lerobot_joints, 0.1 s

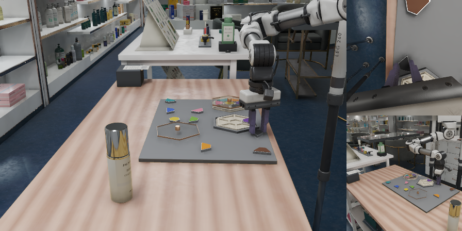R joints 70 76 -106 131 -111 88 -19, 583 -13 30, 0 0 -100, 99 -15 0, 27. Torso joints 631. Base. Camera 1259 870 479, -39 -86 -35, -91 42 -2
{"j1.pos": 70.5, "j2.pos": 75.9, "j3.pos": -105.9, "j4.pos": 130.7, "j5.pos": -111.2, "j6.pos": 87.7, "j7.pos": -18.7, "grip.pos": 25, "t1.pos": 631.0, "forward.pos": 0.0, "left.pos": 0.0, "turn_left.pos": 0.0}

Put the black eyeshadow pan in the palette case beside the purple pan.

{"j1.pos": 70.5, "j2.pos": 76.1, "j3.pos": -105.5, "j4.pos": 130.9, "j5.pos": -110.8, "j6.pos": 87.9, "j7.pos": -18.6, "grip.pos": 22, "t1.pos": 631.0, "forward.pos": -0.2, "left.pos": 0.0, "turn_left.pos": 0.0}
